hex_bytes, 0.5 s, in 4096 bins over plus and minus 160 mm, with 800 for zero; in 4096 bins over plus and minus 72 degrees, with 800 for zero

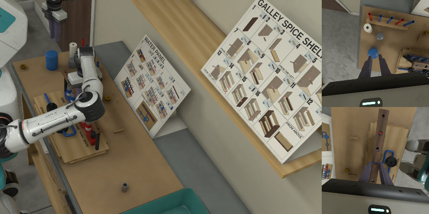R -132 1290 1301, 0 100 0, -87 0 -49, 29. L -318 1248 1678, 0 100 0, 72 0 -69, 25. Base. Camera 1452, 11 69 71, 99 -15 0

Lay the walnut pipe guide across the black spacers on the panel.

80480285C800800800FFF800800800800800800CD8800800800
